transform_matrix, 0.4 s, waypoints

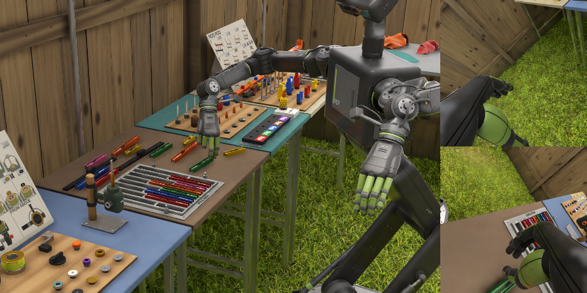R 449 -258 864, 4 -1 -100, 18 98 0, 19, tips 15 30 125, 24 64 126, 6 64 126, -10 41 65, -22 39 59. L 290 529 1058, 1 0 -100, -76 -65 0, 96, tips 15 12 123, 21 -106 124, 4 -106 125, -13 -107 122, -28 -104 102. Base. Camera 1011 1728 1753, -26 -88 -39, -96 28 1
right matrix: -0.983 0.179 0.045 0.449 0.179 0.984 -0.009 -0.258 -0.046 -0.001 -0.999 0.864; gripper: 0.019; thumb: 0.015 0.030 0.125; index: 0.024 0.064 0.126; middle: 0.006 0.064 0.126; ring: -0.010 0.041 0.065; little: -0.022 0.039 0.059
left matrix: 0.652 -0.759 0.005 0.290 -0.759 -0.652 -0.001 0.529 0.004 -0.003 -1.000 1.058; gripper: 0.096; thumb: 0.015 0.012 0.123; index: 0.021 -0.106 0.124; middle: 0.004 -0.106 0.125; ring: -0.013 -0.107 0.122; little: -0.028 -0.104 0.102
base: 0.000 0.000 0.000

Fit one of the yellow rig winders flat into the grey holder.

right matrix: -0.964 -0.268 0.004 0.357 -0.268 0.964 0.001 -0.355 -0.004 0.000 -1.000 0.861; ring: -0.010 0.040 0.066; little: -0.021 0.039 0.059
left matrix: 0.652 -0.759 0.005 0.289 -0.759 -0.652 -0.001 0.528 0.004 -0.003 -1.000 1.059
